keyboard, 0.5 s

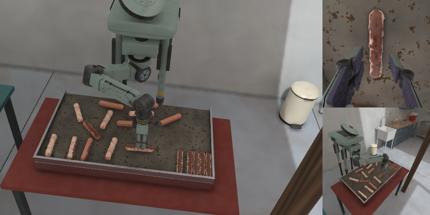R 12 1216 1071, 0 100 0, 3 0 100, 42. Base. Camera 1284, 6 68 73, 100 -9 0

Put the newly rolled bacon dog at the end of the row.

> a5 f33 x16
